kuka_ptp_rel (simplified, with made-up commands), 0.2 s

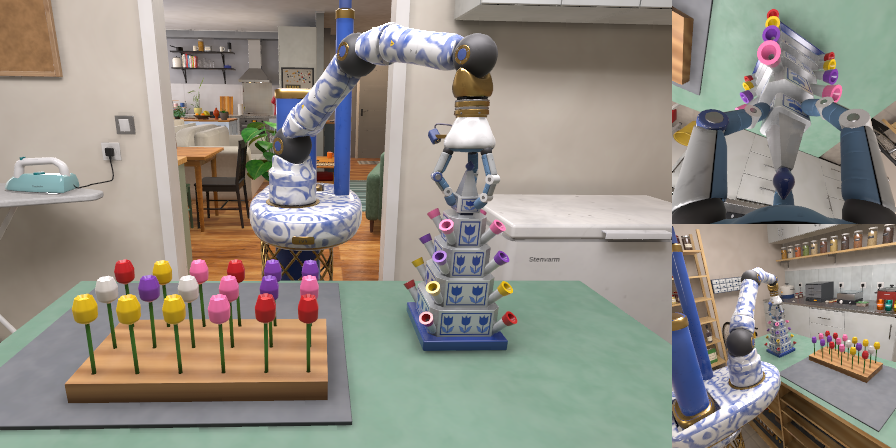R joints -43 42 -11 59 6 75 -56, 534 356 277, 8 1 -100, 0 100 1, 42, tips 0 -26 145, 27 15 146, -26 14 146. Torso joints 584. Base. Camera 1293 88 452, -96 3 -28, 3 100 1

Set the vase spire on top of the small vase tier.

PTP_REL {A1 -0.08, A2 -0.05, A3 0.09, A4 1.19, A5 -0.06, A6 -1.14, A7 0.03}
GRIP(27.1)
